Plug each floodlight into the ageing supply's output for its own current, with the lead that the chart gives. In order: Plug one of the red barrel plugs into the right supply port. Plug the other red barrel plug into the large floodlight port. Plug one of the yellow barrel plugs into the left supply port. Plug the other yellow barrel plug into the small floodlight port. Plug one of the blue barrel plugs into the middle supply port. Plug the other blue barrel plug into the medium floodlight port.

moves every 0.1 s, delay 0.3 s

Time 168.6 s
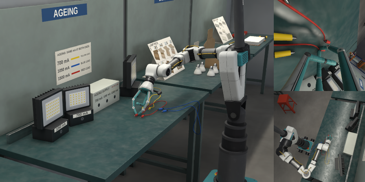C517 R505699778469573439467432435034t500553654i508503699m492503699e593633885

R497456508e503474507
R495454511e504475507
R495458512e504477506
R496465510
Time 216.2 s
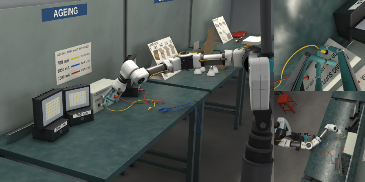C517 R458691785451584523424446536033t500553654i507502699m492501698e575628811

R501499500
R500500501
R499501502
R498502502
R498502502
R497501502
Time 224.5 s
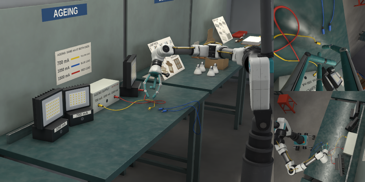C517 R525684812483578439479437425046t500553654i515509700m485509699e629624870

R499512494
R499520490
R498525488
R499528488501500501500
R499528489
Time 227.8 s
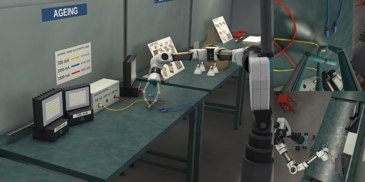C517 R523694806483578440480437425034t500553654i508502699m492502699e626628868

R488488492500522500500e508493505
R488492494500524500500e511493506
R489493494499525501500
R489494494499526501500
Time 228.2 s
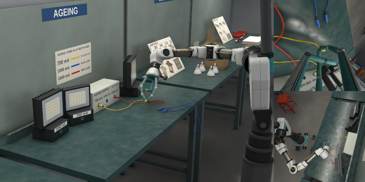C517 R518685802476578442470438428034t500553654i508502699m492502699e624625868

R490494493499526501500
R489494493500525500500
R490495493500524500500
R491495493500521501500
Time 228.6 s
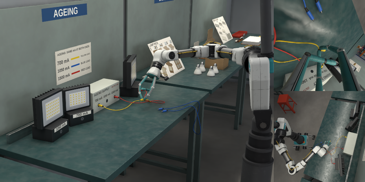C517 R513683801461578451452437439034t500553654i508502699m492502699e627623870

R492496494499518501500
R494496495499514501500
R495496496500511501500
R497497497
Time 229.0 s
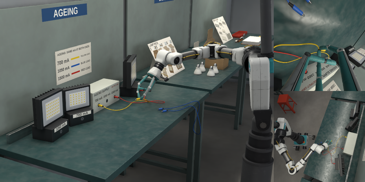C517 R509682800450578462438437452034t500553654i508502699m492502699e627624870

R499498498500504500500
R500498498500502500500
hold
hold
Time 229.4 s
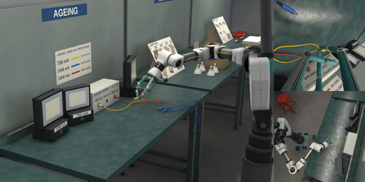C517 R507682800446578468434437460034t500553654i508502699m492502699e626625869

R501499499
hold
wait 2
R501500500
hold
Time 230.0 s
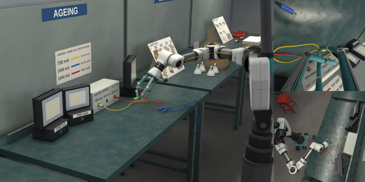C517 R507682800445578468433437461034t500553654i508502699m492502699e626625869

hold
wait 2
B501503500
B503510500
B505520499
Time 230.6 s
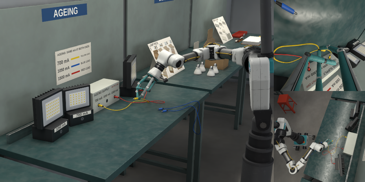C517 R507682800445578468433437461034t500553654i508502699m492502699e626625869

B508531499
R500498494 B511541499
B513549499
B515556498
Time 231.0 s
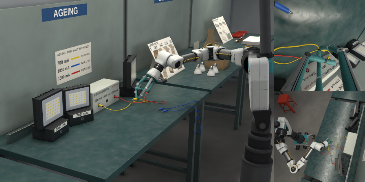C517 R504682797445577468433437461034t500553654i508502699m492502699e624625865

B517561498
B518564498
B518566498
B518566498
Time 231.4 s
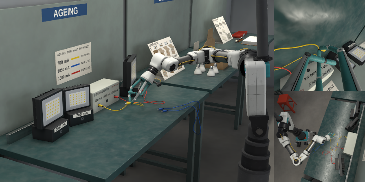C517 R494682776445577468433437461034t500553654i508502699m492502699e614625847

B518564499
B517561499
B515556498
B513549498
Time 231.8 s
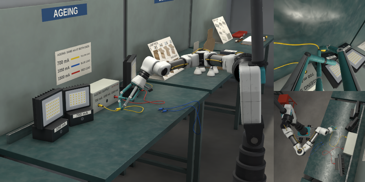C517 R481682751445578469433437461034t500553654i508502699m492502699e602625822

B511541499
B508532500
B506521500
B503510500
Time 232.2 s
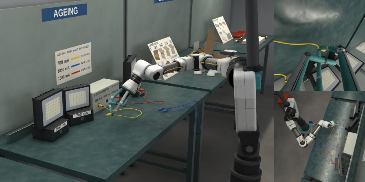C517 R470682731445578469432437462034t500553654i508502699m492502699e592625801

hold
hold
hold
hold
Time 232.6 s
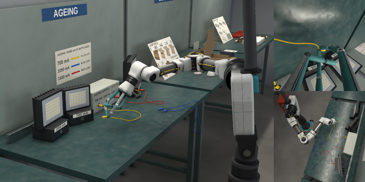C517 R466682724445578469432437462034t500553654i508502699m492502699e587625792

hold
hold
hold
hold
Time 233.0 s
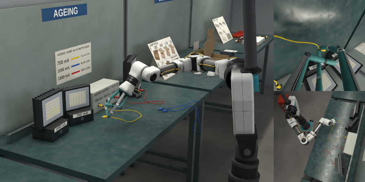C517 R467682726445577469432437462034t500553654i508502699m492502699e587625792

hold
R499499498500503500500
R497499497500507500500
R494500495500512500500
R492500495500517500500
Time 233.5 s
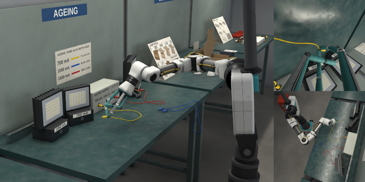C517 R466682725445578469432437462034t500553654i508502699m492502699e587625792

R490501494500520500500
R488501493500523500500
R487501493500524501500
R487501492500525501500
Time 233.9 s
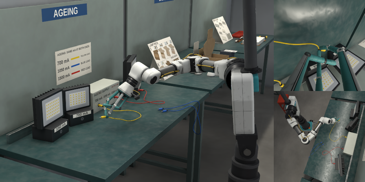C517 R464682724442578476428437471034t500553654i508502699m492502699e585626791

R486501492501526501500
R486500492501526501500e469508479
R486500492500526501500
R486500492500525500500
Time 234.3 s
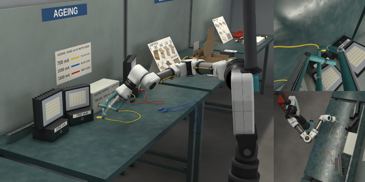C517 R460683724438578491423437490034t500553654i508502699m492503699e578630787

R486500493500525500500
R485501493501525500500
R485501493501526500500
R485501492501526500500
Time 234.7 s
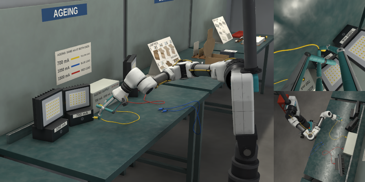C517 R455684723438578508423437511034t500553654i508502699m492503699e569633780

R485501492500526500500e467503463
R485501492500525500500
R484501493501525501500
R484501493501525501500
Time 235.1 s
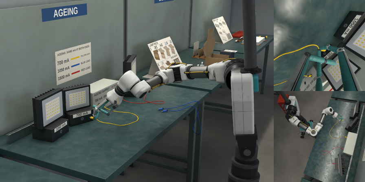C517 R451685722443578525429437531034t500553654i508502699m492503699e558635770

R484501494501525501500
R483502496500524500500
R483507502500519500500
R483511508500514500500
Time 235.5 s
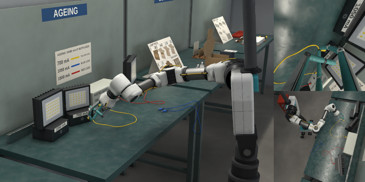C517 R446686721451578540440437549034t500553654i508502699m492503699e548635758

R484514513e493502485
R486514515
R489512514
R493509510
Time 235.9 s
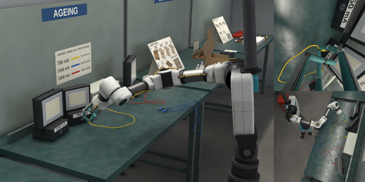C517 R441688723461578549450437560034t500553654i508502699m492503699e542637746

hold
hold
hold
hold
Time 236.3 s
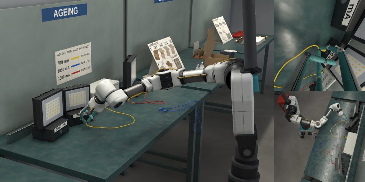C517 R438692727461578549452437561034t500553654i508502699m492503699e541637744

hold
hold
hold
R500498499
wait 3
R501497502500501500500
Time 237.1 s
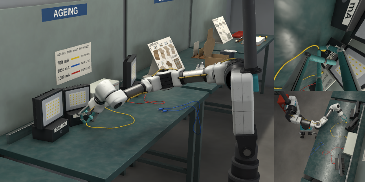C517 R437693728461578549452437561034t500553654i508502699m492503699e541637744

R501496505499501499500
R500495509498502498500
R500495511498502498500
R500496510
R500498509499501499500
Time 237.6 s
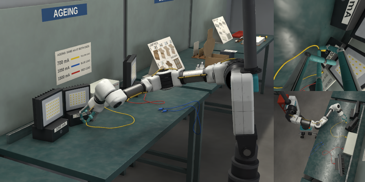C517 R437692728462578549452437562034t500553654i508502699m492503699e541637744

R500499506
R500499504
R500499502
hold
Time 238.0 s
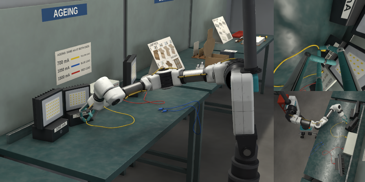C517 R437692732464580548452440564034t500553654i508502699m492503699e541636745

hold
hold
R501500500
R501501501
R500502502
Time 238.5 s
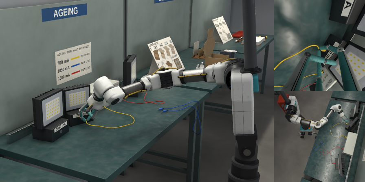C517 R437692733464580548452440564034t500553654i508502699m492503699e541636746

R500502503
R499501503
R499500503
R499499503
R498498504
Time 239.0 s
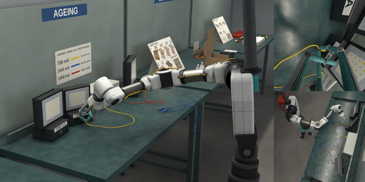C517 R437693734464580548452440564034t500553654i508502699m492503699e542637746

R498497505
R497496506
R497496506
R497496507
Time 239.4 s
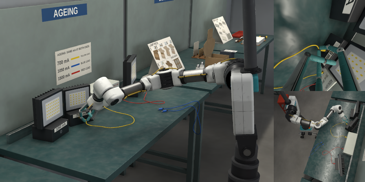C517 R436693735464580548452440564033t500553654i508501699m492502699e542637746

R497496506
hold
hold
hold
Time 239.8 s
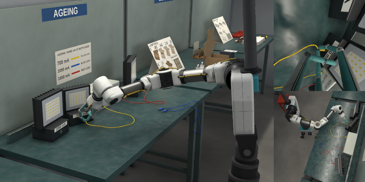C517 R436693736464580548452440564033t500553654i508498698m492499698e542636746

hold
hold
R498498503
R497497505
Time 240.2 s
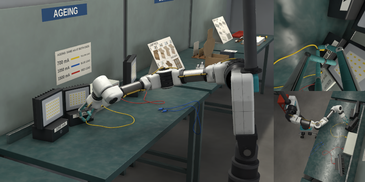C517 R435692737464580548451440564034t500553654i508496697m492498698e542636746

R496497506
R496497508
R495497509
R495497509
R495496510
hold
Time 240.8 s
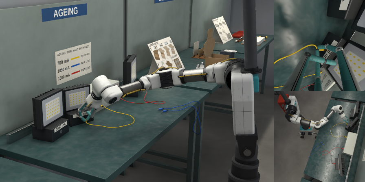C517 R435692737464580548451441564035t500553654i507494697m492496697e541636746

R497498507
R500499503e499497499
R502500499
R504501496
